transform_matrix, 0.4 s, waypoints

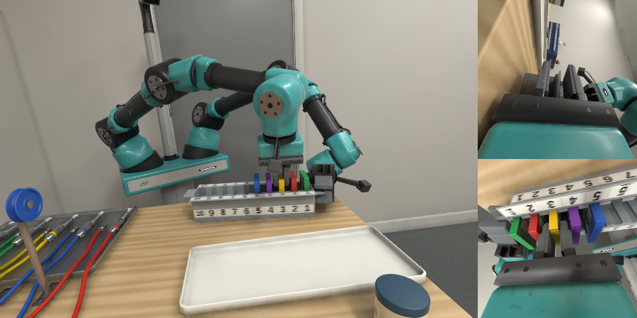R 752 80 90, -22 14 -97, -55 -84 0, 13. L 819 150 54, 67 -74 0, 1 0 100, 25. Camera 1188 -255 291, -85 45 -26, 49 87 -9
right matrix: 0.810 -0.546 -0.215 0.752 -0.528 -0.838 0.139 0.080 -0.256 0.001 -0.967 0.090; gripper: 0.013
left matrix: 0.740 0.007 0.673 0.819 0.673 0.001 -0.740 0.150 -0.006 1.000 -0.004 0.054; gripper: 0.025

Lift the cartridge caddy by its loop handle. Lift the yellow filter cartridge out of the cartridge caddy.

right matrix: 0.809 -0.546 -0.215 0.753 -0.528 -0.837 0.139 0.080 -0.256 0.001 -0.967 0.090; gripper: 0.000
left matrix: 0.741 0.007 0.672 0.819 0.672 0.001 -0.741 0.150 -0.006 1.000 -0.004 0.054; gripper: 0.000
